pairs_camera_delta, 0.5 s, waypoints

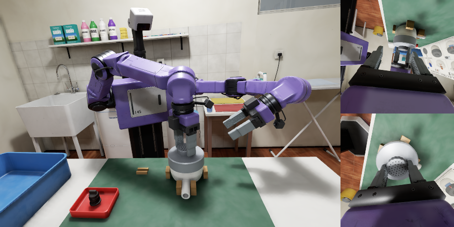R 48 109 576, 8 94 33, 51 25 -82, 54. L 198 50 586, -77 57 28, -9 34 -94, 75. Base. Camera 1281, -7 -94 -33

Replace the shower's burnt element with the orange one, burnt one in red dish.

R: position x=-1 y=+0 z=+0 rotation rx=+0.0 ry=-0.3 rz=-0.1 grip=-7 | L: position x=+0 y=+0 z=+0 rotation rx=+0.1 ry=+0.0 rz=+0.0 | base forward=+0 left=+0 turn_left=+0.0
